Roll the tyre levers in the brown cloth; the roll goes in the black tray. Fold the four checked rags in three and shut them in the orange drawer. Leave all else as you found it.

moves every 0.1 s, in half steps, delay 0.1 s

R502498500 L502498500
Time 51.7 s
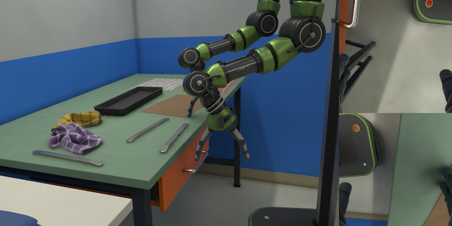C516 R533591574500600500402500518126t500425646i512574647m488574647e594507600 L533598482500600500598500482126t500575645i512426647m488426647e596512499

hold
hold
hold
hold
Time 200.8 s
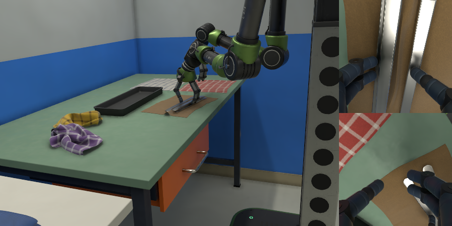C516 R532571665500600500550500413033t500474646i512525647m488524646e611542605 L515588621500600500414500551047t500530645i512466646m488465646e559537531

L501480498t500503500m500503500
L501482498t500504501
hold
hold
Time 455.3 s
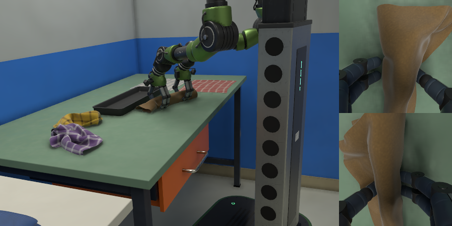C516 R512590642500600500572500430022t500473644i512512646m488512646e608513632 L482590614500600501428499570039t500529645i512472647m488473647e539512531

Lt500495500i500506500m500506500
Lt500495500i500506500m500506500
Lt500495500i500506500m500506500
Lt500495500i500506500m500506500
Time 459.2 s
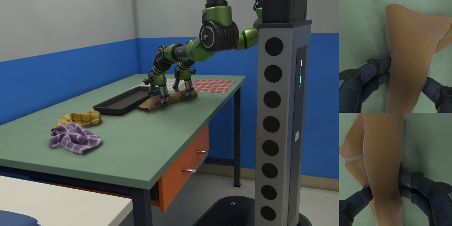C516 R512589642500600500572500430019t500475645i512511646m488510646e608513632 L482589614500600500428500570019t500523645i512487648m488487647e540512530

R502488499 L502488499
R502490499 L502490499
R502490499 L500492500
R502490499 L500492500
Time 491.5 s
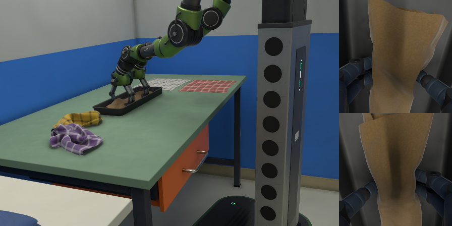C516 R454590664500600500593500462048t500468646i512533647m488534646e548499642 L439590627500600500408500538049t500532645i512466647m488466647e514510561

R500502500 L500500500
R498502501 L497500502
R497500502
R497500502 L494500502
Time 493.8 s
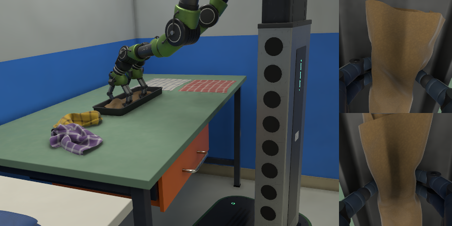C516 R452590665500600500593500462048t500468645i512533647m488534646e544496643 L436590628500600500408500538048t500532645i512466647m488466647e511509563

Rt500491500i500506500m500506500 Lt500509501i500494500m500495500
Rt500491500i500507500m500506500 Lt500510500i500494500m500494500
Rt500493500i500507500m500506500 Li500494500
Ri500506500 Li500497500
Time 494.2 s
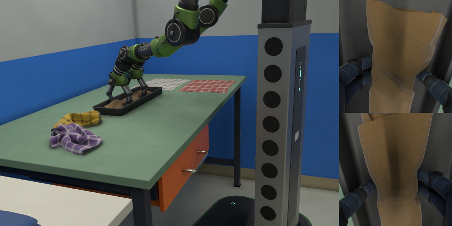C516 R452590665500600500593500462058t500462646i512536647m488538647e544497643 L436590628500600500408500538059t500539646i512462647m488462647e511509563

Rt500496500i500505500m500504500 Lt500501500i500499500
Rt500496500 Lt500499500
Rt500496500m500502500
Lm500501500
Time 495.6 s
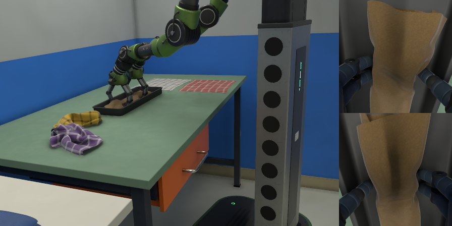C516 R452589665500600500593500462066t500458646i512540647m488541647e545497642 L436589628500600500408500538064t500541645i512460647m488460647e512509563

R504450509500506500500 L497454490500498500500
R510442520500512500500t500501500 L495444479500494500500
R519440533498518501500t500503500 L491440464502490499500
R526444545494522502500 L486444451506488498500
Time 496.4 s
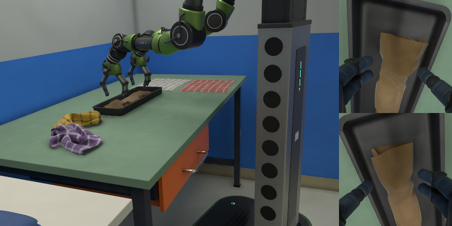C516 R457575676498600495585499447065t500458646i512540647m488541647e554502644 L433575617502600505405501530064t500541645i512460647m488460647e516511556

R545480568481518504500 L485480422518486491500
R546482566481518504500 L486482423518488491500
R541482562484516505500 L488482429516488491500
R536484553485514503500 L489484438514490492500
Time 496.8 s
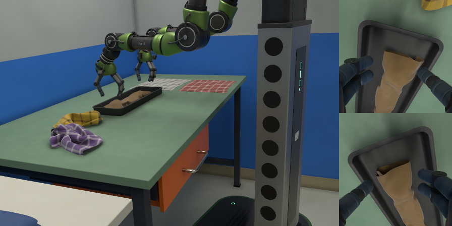C516 R464572687494599484579495439065t500458646i512540647m488541647e559504648 L430572604506598516403503523064t500541645i512460647m488460647e519512550

R528488541488512504500 L492488452510492493500
R521490529491508502500 L495492466506494495500
L497496480
R508496507497502500500 L500496490
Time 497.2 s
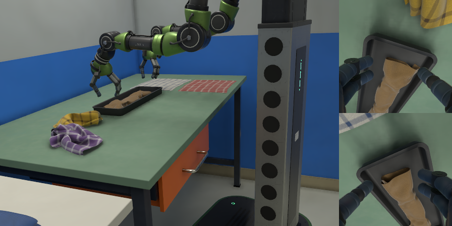C516 R468570694491597478575492434065t500458646i512540647m488541647e561504652 L429570597509597522402505518064t500541645i512460647m488460647e521513547

hold
L502498499
hold
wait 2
R507498502 L502498503 B501499502
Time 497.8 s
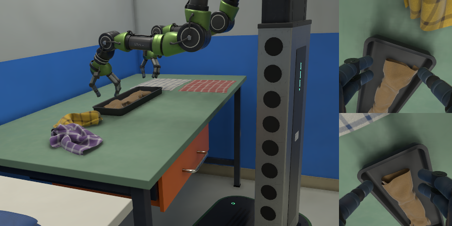C516 R469570694491597477575491434065t500458646i512540647m488541647e562504652 L428570596509597522402505518064t500541645i512460647m488460647e521513547

R512498506500502500500 L503498508500502500500 B501499505
R520500510500504500500 L506498515500504500500 B502498509
R527500513500506500500 L508498521500506500500 B503497513
R535498514500508500500 L509500526501508502500 B504496516
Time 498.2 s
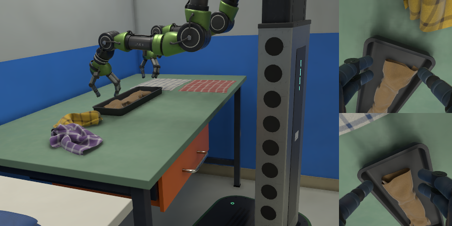C516 R468570694491597477575491434065t500458646i512540647m488541647e561504652 L428570596509597522402505517064t500541645i512460647m488460647e521513547

R539498517500510500500 L510500532500510500500 B504495518
R545498520500510500500 L511500534500510500500 B504494520
R549500520500510500500 L513498537500510500500 B505494522
R551498524500512500500 L513496539501512502500 B505495522
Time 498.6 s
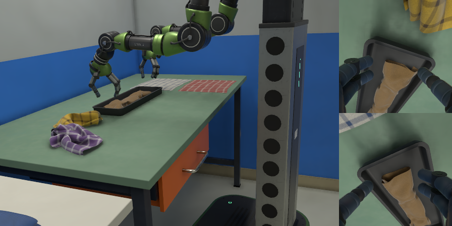C516 R467570694491597477575492434065t500458646i512540647m488541647e561506653 L428570595509597522402505517064t500541645i512460647m488460647e521512548

R551500522500512500500 L511498540501512502500 B505495522
R548498523500512500500 L510498541500512500500 B505494522
R549500521500510500500 L510498538500510500500 B505494521
R546498521500510500500 L510498535500510500500 B504495519
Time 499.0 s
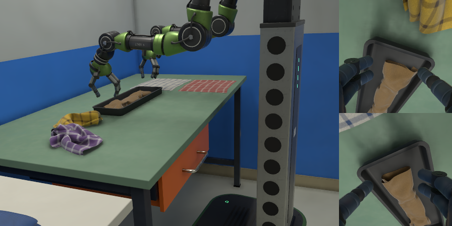C516 R467570693491597477575492434065t500458646i512540647m488541647e562508654 L428570595509597522402505517064t500541645i512460647m488460647e522512548

R542500519500508500500 L510498531502508499500 B504496517
R534498514502508499500 L508498525502508499500 B503497514
R526498512 L507498519 B502497510
R519498506500504500500 L506500513500504500500 B501498507
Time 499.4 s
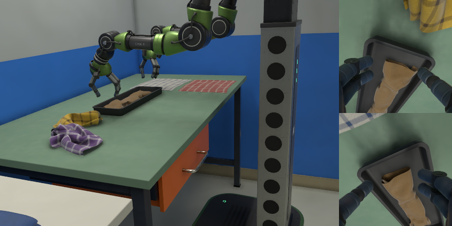C516 R468570694491597477575492434065t500458646i512540647m488541647e563510654 L428570595509597523402505517064t500541645i512460647m488460647e522512549

hold
L502498504
hold
hold
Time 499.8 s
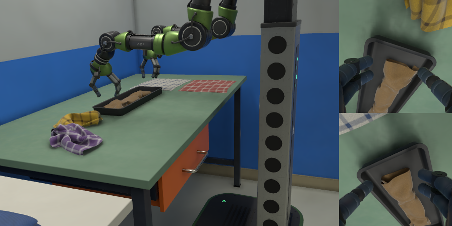C516 R469570694491597477575492434065t500458646i512540647m488541647e563510654 L429570596509597522402505518064t500541645i512460647m488460647e522512549

hold
R501498497500502500500t500507500i500493500m500493500 L503498501500498500500t500493500i500507500m500507500
R500498496502506499500t500512500i500488500m500488500 L502500504497494499500t500488500i500512500m500512500
R496500491503512496500t500512500i500488500m500488500 L504500509496486500500t500488500i500512500m500512500
R493500486506518493500t500503500i500497500m500497500 L505500515493480499500t500497499i500503499m500503499
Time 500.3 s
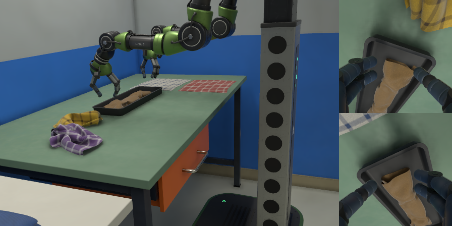C516 R468570693491597478573492433049t500467646i512532647m488533647e563510654 L429570596509597522401506516048t500533646i512467647m488468647e522512549

R489502481506524490500t500512497i500491498m500490498 L506502522488472499500t500488497i500510498m500510498
R486502476508530489500t500503499i500498499m500497499 L506502528486466498500t500496499i500503499m500503499
R484502475510536489500t500511497i500491498m500491498 L507504530484460499500t500489497i500509498m500509498
R483502473512538488500t500498501i500500501m500501501 L508504532484458499500t500500501i500501500m500501500
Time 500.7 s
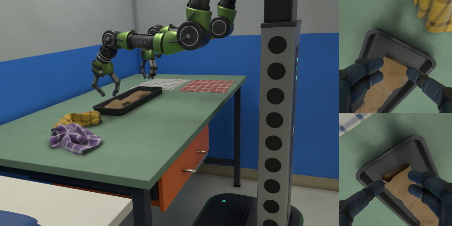C516 R466571690494598483561490421032t500476644i512525645m488525646e561510653 L429571600507598516400507497030t500523644i512476645m488476645e520511552

R483502473513540490500 L508502532485456501500t500504502i500498501m500498501
R483502473514540491500t500495502m500503501 L509502533485456501500
R483502473514540491500 L509502533485456501500m500497501
R482502471512538492500 L507502534484456503500
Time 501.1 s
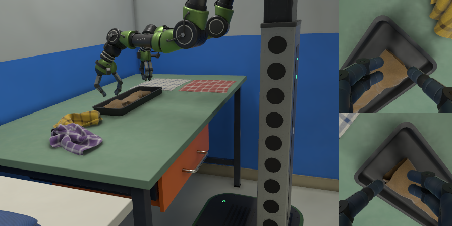C516 R464571686496599490544493410035t500473645i512525646m488526647e557509652 L430571605504599510403506475034t500526645i512474646m488475646e518510556

R482504471512538492500 L506504532484456503500
R483506473513540494500 L506506532486456504500
R485510474511540495500 L508512532490456502500
R485516474507540497500 L507518530493454503500
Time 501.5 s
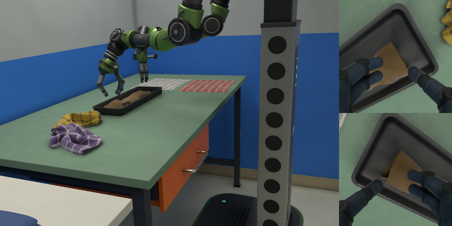C516 R460573682499600499520499402036t500473646i512525646m488526647e549506650 L431573611501600502414502449036t500527645i512474646m488474647e513508564

R487524473504540498500 L506522528496454502500
R486528476502542499500 L508528527498454501500
R486530476500542500500 L507530525500454500500
R487530477500540500500 L507530525500456500500
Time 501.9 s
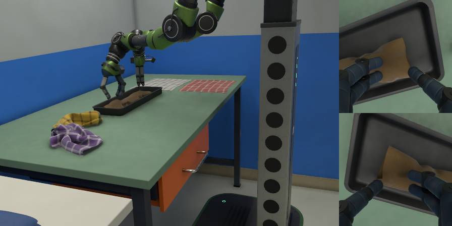C516 R458577678500600500499500400036t500473646i512525646m488526647e543504649 L432577615500600500428500430036t500527645i512474646m488474647e509505569

R488526479500534500500 L507526523500460500500
R491522482500528500500 L507522519499468498500
R496516486499522498500 L506514513499476498500
R498510492500514500500 L503510507500484500500
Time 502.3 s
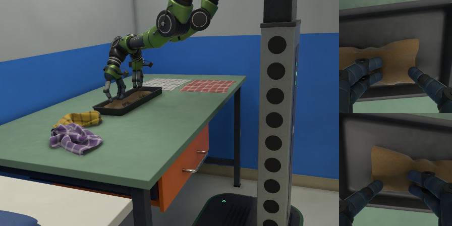C516 R456581675500600500480500402036t500473646i512525646m488526647e536500649 L433581619500600500445500416036t500527645i512474646m488474647e503501576

R500504496500508500500
R501500497
L503498501
hold
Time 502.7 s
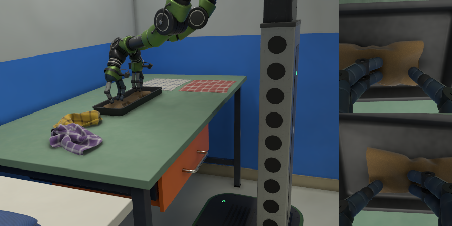C516 R455582674500600500475500403036t500473646i512525646m488526647e533498648 L433582619500600500450500414036t500527645i512474646m488474647e502499578

hold
R500500500 L500500500
R498502501 L497502499
R493506503 L492506502
R489510505 L488508503
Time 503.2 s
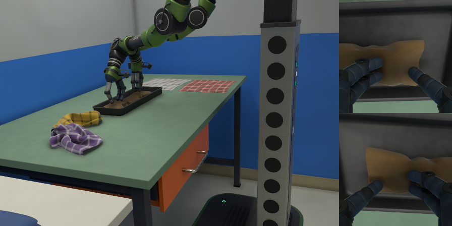C516 R455583674500600500475500403036t500473646i512525646m488526647e532497649 L433583620500600500449500414036t500527645i512474646m488474647e501499578

R490510507 L488508503
R494508505 L492506502
L496502500
hold
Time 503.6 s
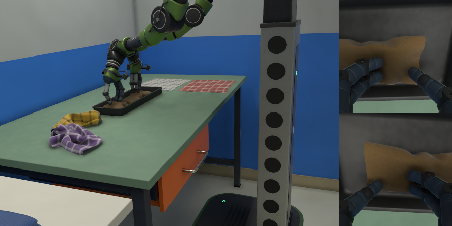C516 R453584675500600500475500403036t500473646i512525646m488526647e528495649 L430584620500600500449500414036t500527645i512474646m488474647e499497580

hold
hold
R502498499
R502500499 L502500499
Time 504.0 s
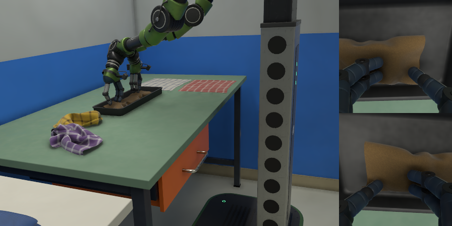C516 R453584675500600500475500403036t500473646i512525646m488526647e528495649 L430584620500600500449500414036t500527645i512474646m488474647e498496580

R502502499
R502502499 L502500499
R502502499 L502500499
R502504499i500501500
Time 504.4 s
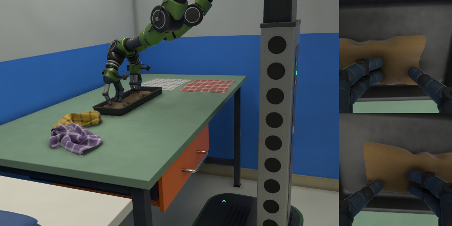C516 R453585675500600500475500403036t500473646i512525646m488526647e528494649 L430585620500600500449500414036t500527645i512474646m488474647e498496580

L502500499
L502500499
R503500501 L502502499
Ri500502501
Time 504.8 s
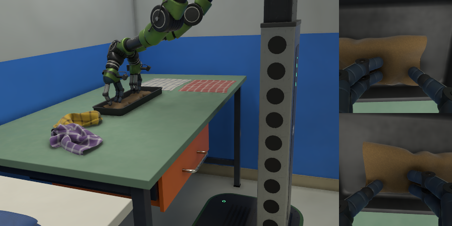C516 R453585675500600500475500403035t500473646i512525646m488526647e527494649 L430585620500600500449500414036t500527645i512474646m488474647e498496581

hold
R504502498
Ri500502501 L502500499
hold
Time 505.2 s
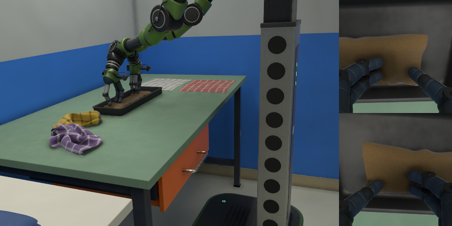C516 R453585675500600500475500403036t500473646i512526646m488526647e527494650 L430585620500600500449500414036t500527645i512474646m488474647e498496581

L502500499
L502500499
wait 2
Ri500502502
R506502499 L504500498
R508502498 L507500497
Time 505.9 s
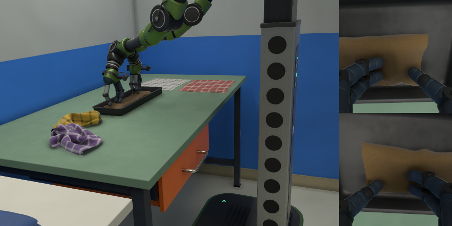C516 R453585675500600500475500403036t500473646i512526647m488526647e527494649 L430585620500600500449500414036t500527645i512474646m488474647e498496581

R512502497 L511502495
R517504494 L514502493i500499501
R519504493 L516500492
R521504492i500503500 L518500491
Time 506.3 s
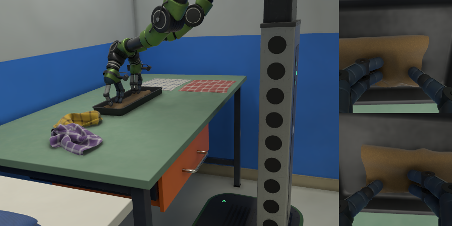C516 R454585675500600500475500403036t500473646i512526647m488526647e529495649 L431585620500600500450500414035t500527645i512475646m488474647e499497580

R521502492 L518502491
R521504492 L516502492
R519502493 L516502492
R518502491 L518502491i500498501
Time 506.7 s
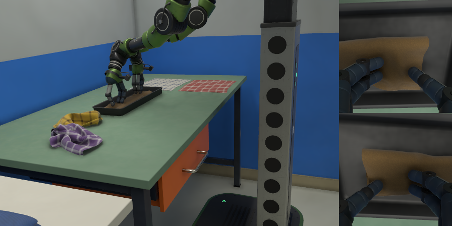C516 R456585674500600500475500403036t500473646i512527646m488526647e532497649 L434585619500600500450500414035t500527645i512475646m488474647e501499578

R518504491 L519504493
R518504491 L519504493
R519504493i500501501 L518502491i500497501
R519502493 L518502491
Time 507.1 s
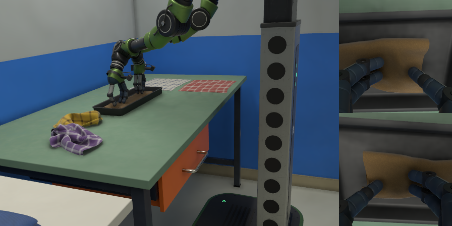C516 R459585673500600500475500403036t500473646i512527646m488526647e535499648 L436585618500600500450500414035t500527645i512475646m488474647e503500576

R518504491 L518502491
R518504491 L519504493
R518504491 L519504493i500497501
R517504494 L514502493
